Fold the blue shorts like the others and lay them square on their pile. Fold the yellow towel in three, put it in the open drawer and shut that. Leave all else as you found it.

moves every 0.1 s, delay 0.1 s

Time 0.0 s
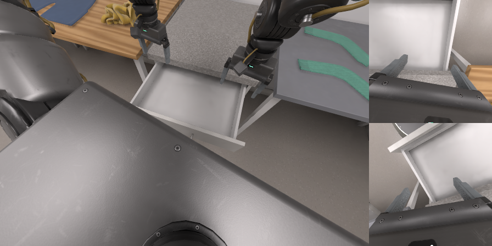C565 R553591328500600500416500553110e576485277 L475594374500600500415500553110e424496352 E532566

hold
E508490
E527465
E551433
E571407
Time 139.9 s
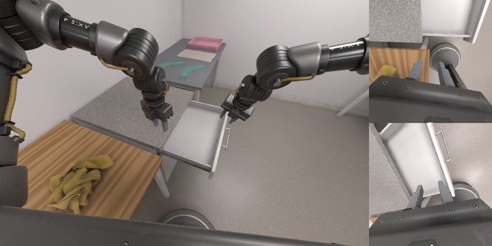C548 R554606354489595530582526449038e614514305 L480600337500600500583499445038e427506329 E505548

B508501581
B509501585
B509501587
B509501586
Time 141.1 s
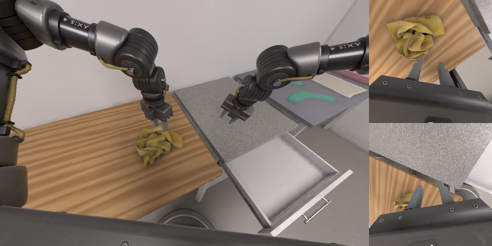C548 R554606354489595530582525449038e614514305 L480600337501600499584499445038e427506329 E505548

B507501574
B507501572
B506501568
R500500499 B506501563
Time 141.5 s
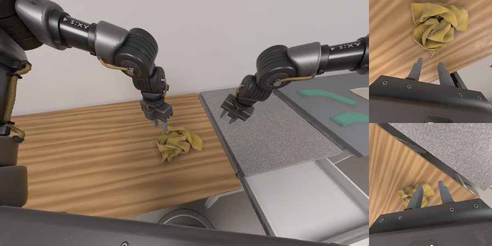C548 R554606354489595530582525449038e614514305 L480600337501600499584499445038e426506328 E505548

L501499500 B505501559
B505501553
B504501547
L501500499 B504501542
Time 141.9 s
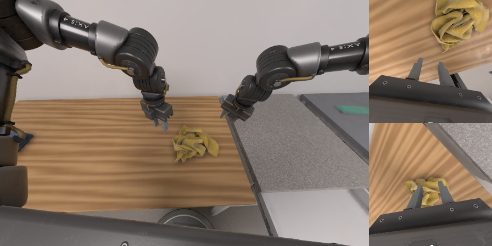C548 R554606354489595530582525449038e613514306 L480600337501600500584499445038e426506328 E505548

B503501536
R501500500 B503501530
B502501524
B501501518
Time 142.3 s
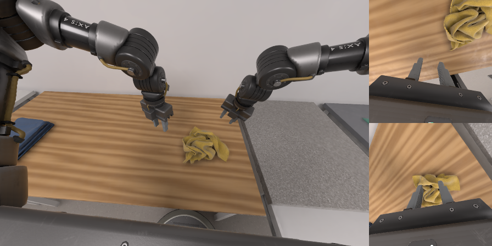C548 R555606354489595530582525449038e613514307 L481600337501600500584499445038e425506327 E505548

R502499499 L502500500 B501501511
hold
hold
hold
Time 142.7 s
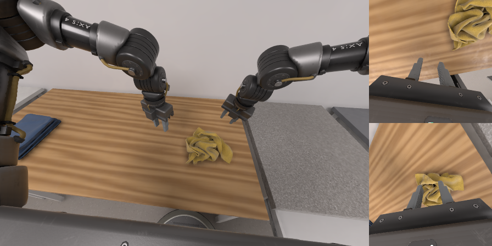C548 R555606354489595530582525449038e612514308 L481600337501600500584499445038e424506327 E505548

hold
hold
R499500500
hold
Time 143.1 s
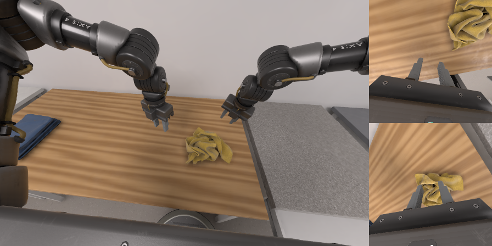C548 R555606354489595530582525449038e612514308 L481600337500600500584499445038e424506327 E505548

hold
hold
R502500495497498499503 L504500497500500500503 B500500500
R505501489495496497505 L508501494500500500505
R507501485493494496500 L512503492
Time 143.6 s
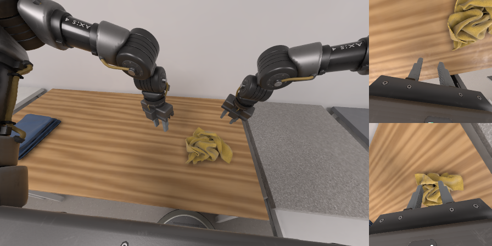C548 R555606354489595529582525449038e612514308 L481600337500600500584499445038e425506327 E505548

R508503483492492496506 L514505491500501500503
R509504481491491495500 L516507490
R510506478490489495503 L518510489500501500504
R509508476490487494500 L520514488500501500500
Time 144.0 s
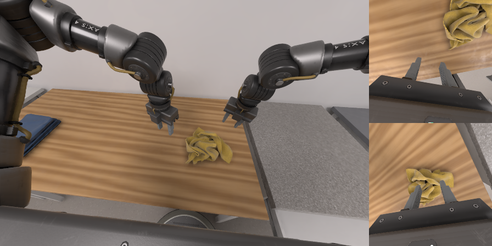C548 R558607348492598518588515455047e612513308 L486602334500600500583499444046e429507328 E505548

R509510475491486494504 L522518488500502500503
R508513475492484495500 L524521488
R506515475493483496500 L524524489500501500500
R504517478495483497500e495504504 L524526491501502500500
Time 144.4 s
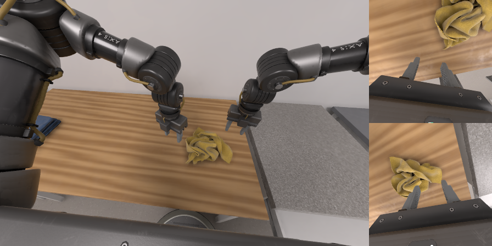C548 R561611338497600505596504471054e611513308 L494608329500600500582500443053e439511331 E505548

R501519480496483497500 L523527492
R500523483498484498500 L520528493500502500500
R498527485499485499503 L518529495500502500503e525520505
R499529488500487500500 L515529497e522520504
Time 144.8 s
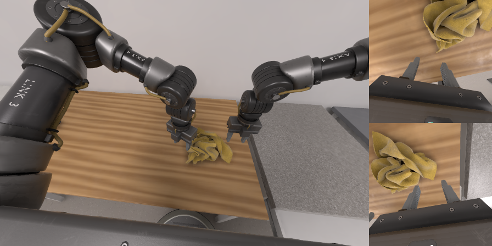C548 R562618330501600499600499493054e609516311 L503618326500600500581500441053e450519334 E505548

R499529490500488501500 L514528497500502500500e519520504
R498526492500490501500 L511524498e516520503
R498522494501491501500 L509520499e513516502
R498513496 L505513499
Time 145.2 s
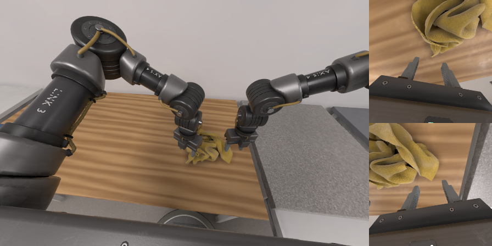C548 R561629326500600499600500510057e609523314 L509629325500600500579500439056e458527335 E505548

R499505498
R500500499500500500500
hold
hold
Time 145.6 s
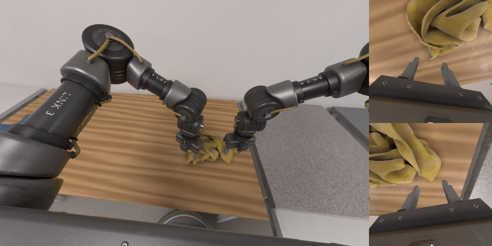C548 R561633325500600500599500514057e609526315 L510633325500600500579500439056e460530335 E505548

L500500499500505500497
R499500500500499500503 L501500498500510500500
R499501500 L501501497500515500500
R500501500500499500504 L501501496500517499497
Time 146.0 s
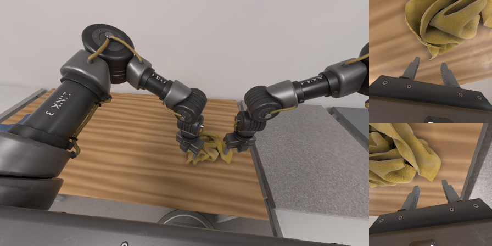C548 R561633325500600500599500515057e609526315 L510633324500600500576500435053e460529335 E505548

R500503500 L500503496500518499500
R500504499 L500504496500519500497
R500506499500499500500 L500506496500519500500
R500507500500499500505e502510502 L501507495500517500497
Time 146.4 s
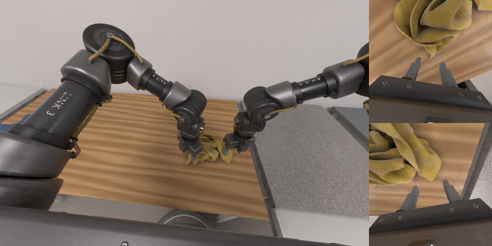C548 R561634325500600500599500515061e609527315 L510634323500600500558500419047e461529335 E505548

R500509500e501513503 L501509496500513500500
R500510500 L501510498500509500500
R501514500 L500514500
R500517500e500520504 L499517500
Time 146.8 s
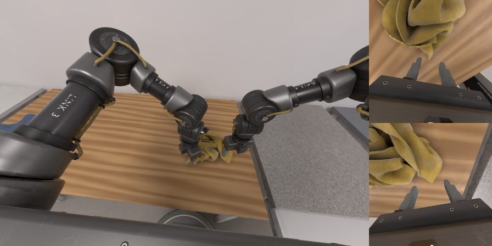C548 R561637325500600500599500516066e609531316 L511637322500600500542500409044e463531335 E505548

R500520499e504527503 L499520499
R500521500e503526503 L500521500
R500520500 L500520500
R500517500 L501517500
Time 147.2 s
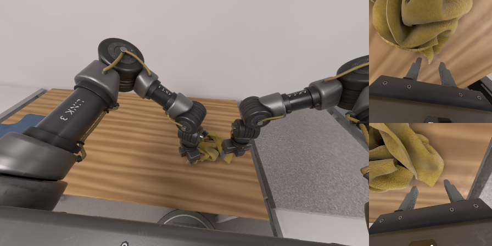C548 R561644325500600500599500516066e610539317 L510644321500600500541500409044e464537336 E505548

R500511499 L500511500
hold
hold
hold
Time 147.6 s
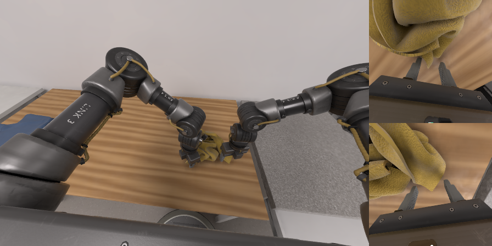C548 R561649325500600500599500516066e610543318 L511649322500600500541500409044e465541336 E505548

L500500499
R499502500 L500502499
R499505500 L500505499
R500507500 L500506500
R500506500 L500506500
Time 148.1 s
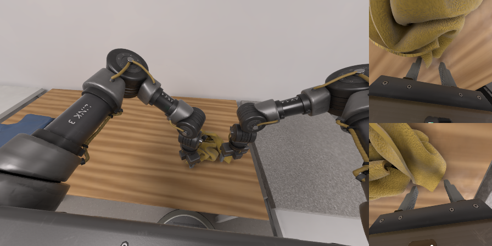C548 R561650325500600500599500516066e610544318 L511650321500600500541500409044e465542337 E505548

R500506500 L500506500
R499506500 L500507499
R499505500 L500506499
R500499500 L500500500
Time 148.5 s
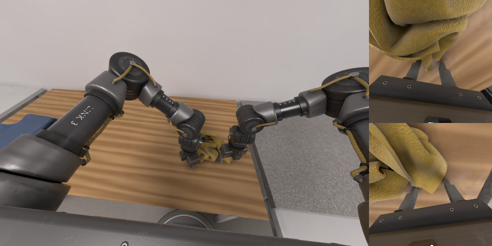C548 R561652325500600500599500516066e610546319 L511652321500600500541500409044e465544337 E505548

hold
hold
R500500500
hold
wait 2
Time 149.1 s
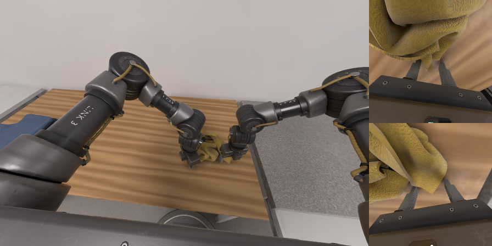C548 R561652325500600500599500516066e610546319 L511652321500600500541500409044e465544337 E505548

hold
R500501500500500500490 L499501499500500500493
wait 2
R499500500500500500497
R499501500500500500490
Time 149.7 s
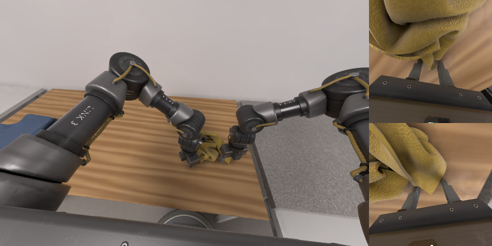C548 R561652325500600500599500516053e610546319 L511652321500600500541500409037e465544337 E505548

L500500500
R500501500500500500510 L500501500
hold
L500502500
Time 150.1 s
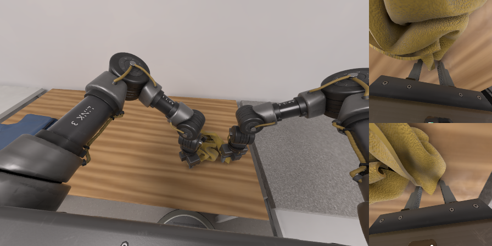C548 R561653325500600500599500516052e609546319 L511652321500600500541500409037e465544337 E505548

hold
R500501500 L500502500
hold
R500502500
hold
L500501500
hold
R500501500
hold
L500502500
hold
L500501500
hold
R500502500
hold
R500501500
L500502500
hold
L500501500
hold
R500502500
hold
R500501500
L500502500
hold
L500501500
R500502500
hold
R500501500
L500502500
hold
L500501500
hold
R500502500
hold
R500501500
L500502500
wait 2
R500502500 L500501500
hold
R500501500500500500490 L500501500500500500495
hold
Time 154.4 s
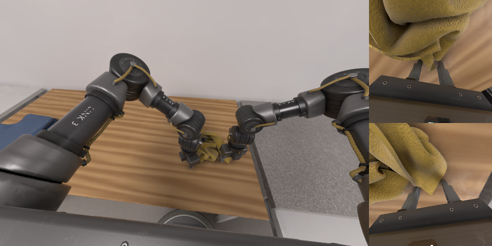C548 R561653325500600500599500516056e609547319 L511653321500600500541500409037e465545337 E505548

hold
R500502500500500500497 L500502500500500500497
hold
R500501500 L500501500
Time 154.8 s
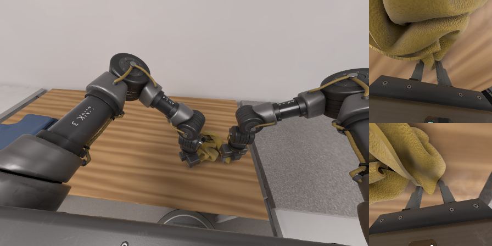C548 R561653325500600500599500516043e609547319 L511653321500600500541500409029e465545337 E505548

R500501500500500500492 L500501500500500500496
hold
R500501500500500500490 L500501500500500500494
hold
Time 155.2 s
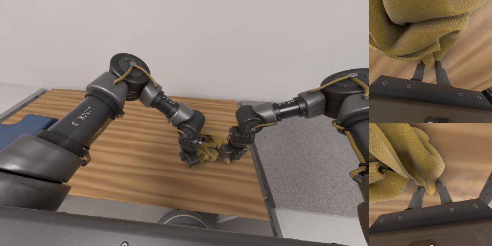C548 R561653325500600500599500516035e609547319 L511653321500600500541500409026e465545337 E505548

hold
R500502500500500500497
L500502500
R500501500500500500503
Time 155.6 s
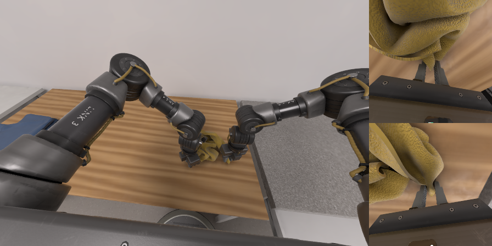C548 R561653325500600500599500516022e609547319 L511653321500600500541500409020e465545337 E505548

R500501500500500500492 L500501500500500500494
hold
hold
hold
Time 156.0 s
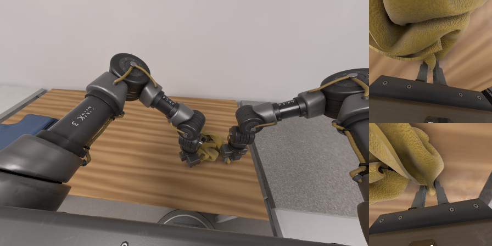C548 R561653325500600500599500516018e609547319 L511653321500600500541500409014e465545337 E505548

R500501500500500500493 L500501500500500500493
R500501500500500500493 L500502500500500500493
L500501501500500500495
hold
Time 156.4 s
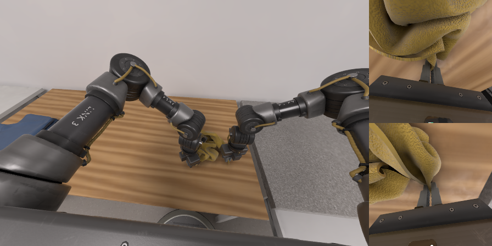C548 R561653325500600500599500516006e609547319 L511653321500600500541500409004e465545337 E505548

hold
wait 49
R501495499 L497495499
R502489498 L494489498500501500500
R502483497500499500500 L492483496
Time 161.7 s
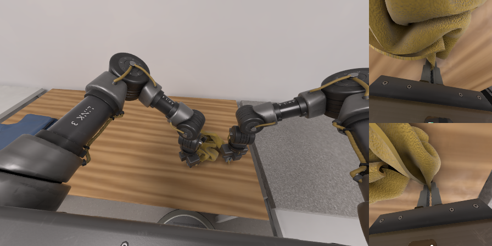C548 R561652325500600500599500516006e609546318 L510652321500600500541500409003e465544337 E505548

R501481495500498500500 L492481495500501500500
R501479495500497500500 L491480495500502500500
R500479495500497500500 L490479496
R499477495500496500500 L488477497500502500500
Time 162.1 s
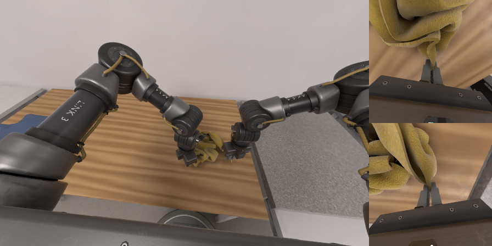C548 R562644323500600500598500519006e611541317 L507644319500600500539500408003e462539337 E505548

R498475494500495500500 L485474498500503500500
R497472494500493500500 L482472498500504500500
R495470494500490500500e496473495 L481470498500505500500
R492468494500487499500 L478469499500505501500
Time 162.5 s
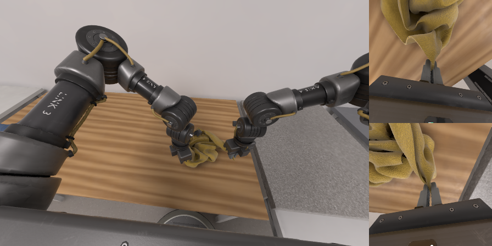C548 R561635321499600500596500527006e612534315 L501634319501600500535500406003e455530336 E505548

R490467494500484499500 L476467500500506501500e473468493
R489465494499482500500 L473465501500507500500e469467490
R488464494499480500500 L472464502500508500500e465467488
R488462494500480500500 L473463503500508500500e463468486
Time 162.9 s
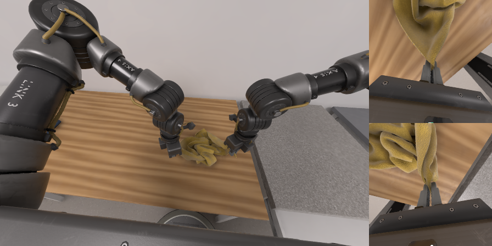C548 R557622319500600500589500546006e610523313 L492622319500600501528501404003e445519334 E505548

R487462494500480500500 L474462504499508501500
R487461496500480500500 L475461506499508500500
R487462497500481500500 L477462506500508500500
R487462498500482500500 L479462507500508500500
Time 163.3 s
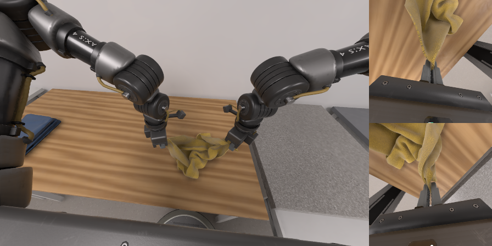C548 R552607317500600500573500568006e607511309 L482607321500600500518500402003e431507328 E505548

R488463499500483500500 L480463506500507501500
R489465499499484500500e492474486 L482465506500507501500e475477478
R489467500499485500500 L484467506500506500500e478479478
R489469500500486500500 L486469506500506500500
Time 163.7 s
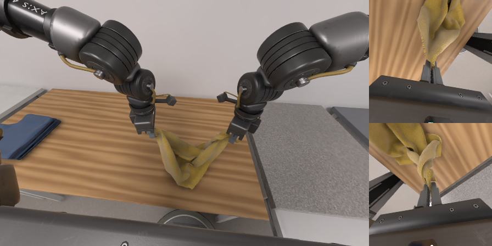C548 R548593317500600500556500583006e604501304 L474593323500600500508500400003e419498320 E505548

R489472500500487500500 L486472506500505500500
R490475501500488500500 L488475506500505500500
R491477501500489500500 L490477505500505500500
R491478502500490500500 L491478505500505501500
